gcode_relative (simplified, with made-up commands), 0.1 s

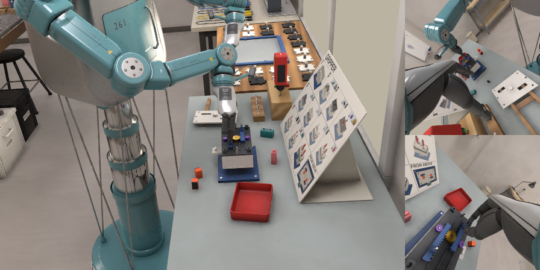R 470 -48 931, 0 -5 -100, 48 -88 4, 6, tips 15 32 124, 16 61 125, 7 44 74. L 321 247 1007, 0 0 -100, -42 91 0, 96, tips 16 12 123, 24 -104 125, 6 -106 126. Base. Camera 1036 -1015 1599, -49 71 -51, 85 52 -9

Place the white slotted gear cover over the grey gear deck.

T1 G91 G1 X-0.6 Y-3.2 Z6.4 A-0.1 B0.2 C3.2 S16.9
T1 M100 (thumb) 0.0 -2.5 0.0
T1 M100 (index) -0.5 2.3 0.0
T2 G91 G1 X-7.1 Y-5.7 Z-16.7
